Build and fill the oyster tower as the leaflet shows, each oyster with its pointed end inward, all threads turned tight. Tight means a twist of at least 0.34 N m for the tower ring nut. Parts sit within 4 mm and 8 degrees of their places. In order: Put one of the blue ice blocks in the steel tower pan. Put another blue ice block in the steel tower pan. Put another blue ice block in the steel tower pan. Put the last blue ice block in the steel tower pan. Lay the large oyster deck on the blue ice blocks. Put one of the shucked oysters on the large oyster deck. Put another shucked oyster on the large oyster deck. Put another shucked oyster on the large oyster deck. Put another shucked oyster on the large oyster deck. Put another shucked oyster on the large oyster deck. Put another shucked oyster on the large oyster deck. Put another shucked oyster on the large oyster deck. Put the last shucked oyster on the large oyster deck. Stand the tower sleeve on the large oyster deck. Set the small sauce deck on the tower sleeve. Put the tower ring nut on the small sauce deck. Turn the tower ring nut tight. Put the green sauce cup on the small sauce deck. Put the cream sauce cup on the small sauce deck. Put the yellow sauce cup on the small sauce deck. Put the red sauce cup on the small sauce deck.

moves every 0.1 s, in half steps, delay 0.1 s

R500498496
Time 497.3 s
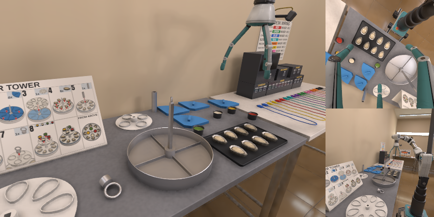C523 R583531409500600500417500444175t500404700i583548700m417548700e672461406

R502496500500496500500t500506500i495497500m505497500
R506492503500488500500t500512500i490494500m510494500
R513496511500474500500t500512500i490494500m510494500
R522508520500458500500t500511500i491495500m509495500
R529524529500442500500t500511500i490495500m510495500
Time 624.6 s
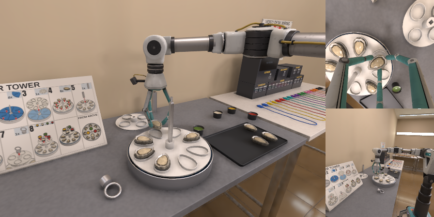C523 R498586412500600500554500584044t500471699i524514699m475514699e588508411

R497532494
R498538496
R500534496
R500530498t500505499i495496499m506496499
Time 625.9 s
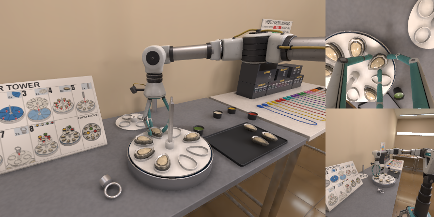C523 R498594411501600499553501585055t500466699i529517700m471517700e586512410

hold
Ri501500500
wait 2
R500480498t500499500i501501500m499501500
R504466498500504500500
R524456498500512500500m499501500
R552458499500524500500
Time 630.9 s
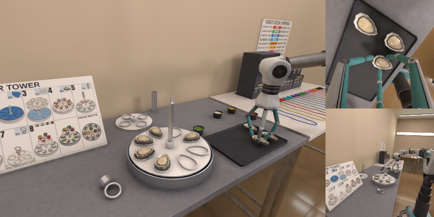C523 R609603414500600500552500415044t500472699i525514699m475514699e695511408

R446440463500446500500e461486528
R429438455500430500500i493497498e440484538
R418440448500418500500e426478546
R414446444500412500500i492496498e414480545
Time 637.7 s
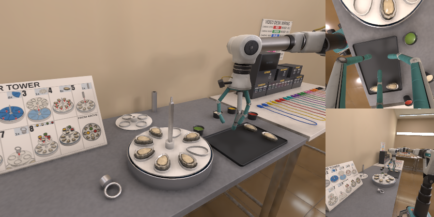C523 R580585413500600500524500597058t500465699i530518699m469518700e668506421

R623512608502550498500e622510450
R624518610500548498500
R619524607502546498500
R612534599502542500500
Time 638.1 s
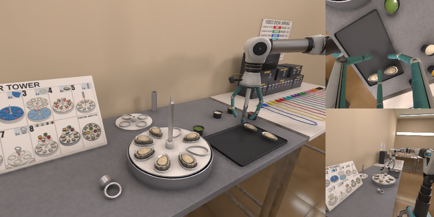C523 R599587430500600499549501587058t500465699i530518699m469518700e686508414

R601544586502536500500
R577548565502528500500
R550546541502520498500
R526534521
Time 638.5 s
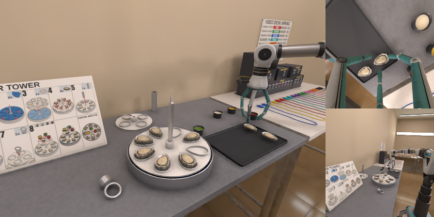C523 R612595442500600499563500578058t500465699i530518699m469518700e693510409

R511520509
R504508502500502500500
hold
hold
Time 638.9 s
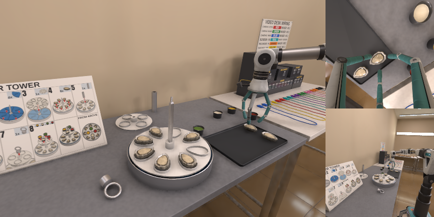C523 R614598444501600499565500576058t500465699i530518699m469518700e694510409

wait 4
R498496496
hold
hold
R498506498
R498518498502500500500
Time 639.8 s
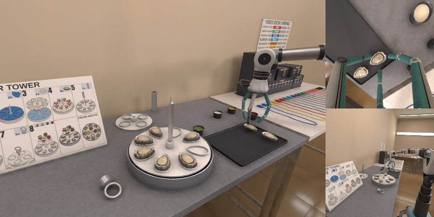C523 R613597444501600499565500576058t500465699i530518699m469518700e694510409

R498530498
R498536498
R500534498
R500528498
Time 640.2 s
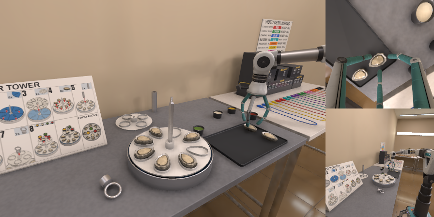C523 R613602444501600500565500576058t500465699i530518699m469518700e693511410

R500516498
hold
R500502496
Rt500502500i498498500m503498500
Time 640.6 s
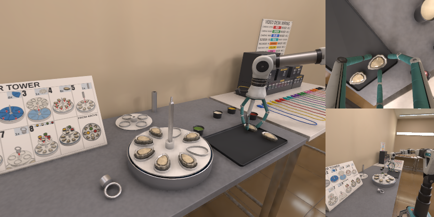C523 R613605444501600500565499576058t500465699i530518699m469518700e692512410

Rt500504500i496497500m504497500
Rt500505500m504497500
Rt500505500i496498500m504498500
Ri495498499m505497499
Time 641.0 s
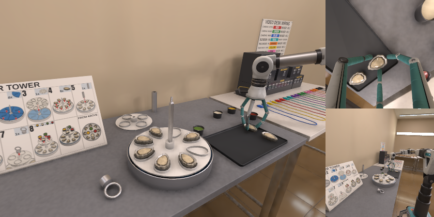C523 R613605444501600500565499576049t500469699i527515699m473515700e692512410

Rt500507499i490495498m510494498
R500494498i491495498
R500482498t500507498
R498466496
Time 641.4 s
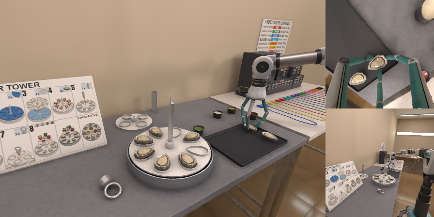C523 R613605444501600500565499576044t500471699i524514699m475514700e692512410

R483452492500504502500t500505499i494496499m508495498
R464444485500508502500t500505499
R438438478500512500500t500506499i492495498m509494498
R411434471500516500500i492495498e443484536
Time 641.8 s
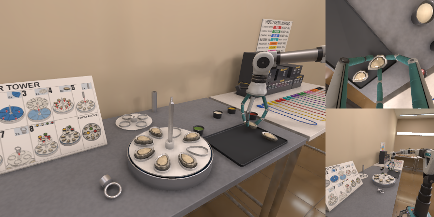C523 R610599443500600500566500575044t500471699i525514700m475514700e691511411

R392434465500520498500
R381436460500522500500t500505499i493496498m507495498
R375440458500524500500
R373444458500526500500i494496498m506495498
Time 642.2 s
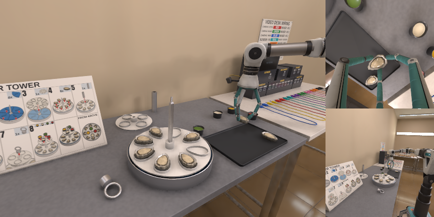C523 R594589438500600500574500568044t500471699i524514699m475514700e678508418

R369450457500528500500
R369454455500528500500m507495498e385482536
R367460455500528500500t500506499i493495499m508494498e380480530
R367464455500528502500i493495498e378476522
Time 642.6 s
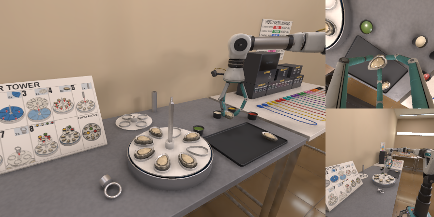C523 R574582432500600500583500556044t500471699i524514699m475514700e660505424

R367468455502528502500t500507498i492495498m509494497e373480517
R365474453502528502500t500506499i493496498m508494498
R365482453500528502500
R363486455500526502500
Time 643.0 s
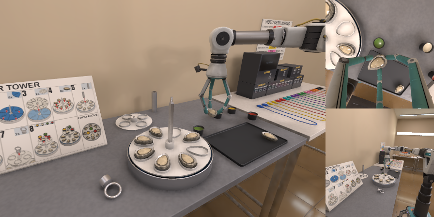C523 R554578425500600500590500543044t500471699i524513699m475514700e640502426

R363494455500526502500
R367504455500524502500
R375520456500522500500
R390534461502520500500
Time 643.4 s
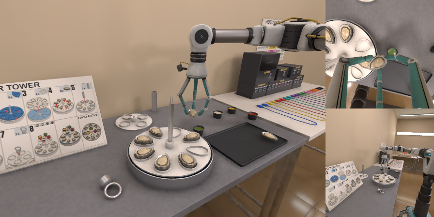C523 R533578419500600500595500531044t500471699i524513699m475514700e619502424

R419542470502516502500i494496499m507495498
R448542481502512502500
R475532490i495496499
R489520493
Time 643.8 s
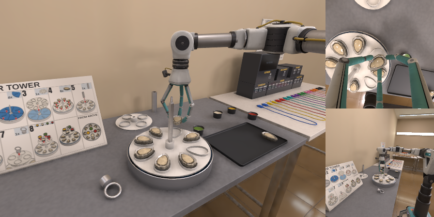C523 R520584415500600500597500522044t500471699i524513700m475514700e608506421

Rt500505499m506495498
hold
hold
hold
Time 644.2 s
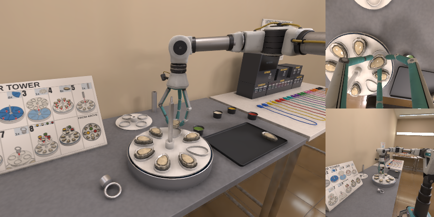C523 R519586414500600500598500522044t500470699i525513700m475514699e608506421

R500508498
R500518498498502500500
R500530498
R500536498t500506498i494496498e498516500
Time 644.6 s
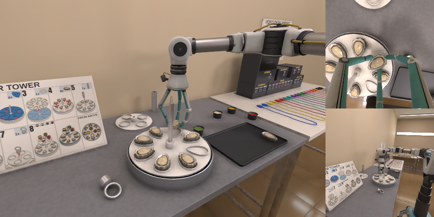C523 R519588414500600500598500521044t500470699i525513700m475514699e608508421

R500536496
R502530496t500505499i496497499m505496499
R500518496t500502500i499499500m502499500
Rt500499500i501500500m499500500
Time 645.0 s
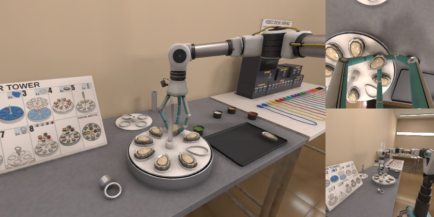C523 R519594414500600499598500521045t500470699i525513699m475514700e608509421

Rt500499500i501501500m499501500
Rt500498500i502501500m498501500
Rt500497500i502501500m498501500
Rt500496500i503502500m497501500
Rt500498500i503502500m497502500
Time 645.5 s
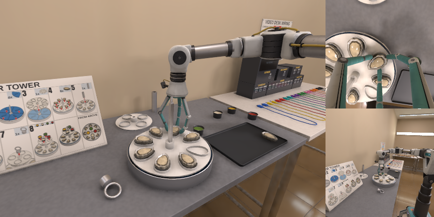C523 R519594414500600499598500521052t500466699i528515700m472515700e608510421

hold
Ri501501500
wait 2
R502482498t500499501i501501500m499501500
R506468497500498500500
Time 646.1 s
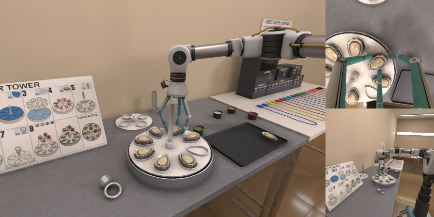C523 R519594414500600499598500521056t500465699i530517700m470517700e608510421

R522458500500496500500t500499500
R546458501500492500500
R585464506500488498500
R617468508500482498500
